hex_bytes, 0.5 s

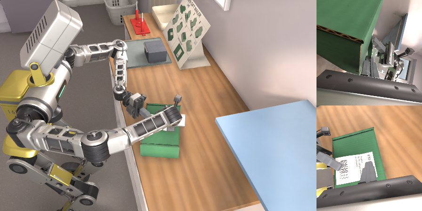R 71 923 834, 4 82 57, 100 0 -8, 0. L -16 924 862, 71 9 -70, 12 -99 -1, 0. Base. Camera 1817, 1 70 71, 100 -2 0

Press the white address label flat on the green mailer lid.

7F97FC81C800800800FFE7FC85A6C28027F4805DA0800800800
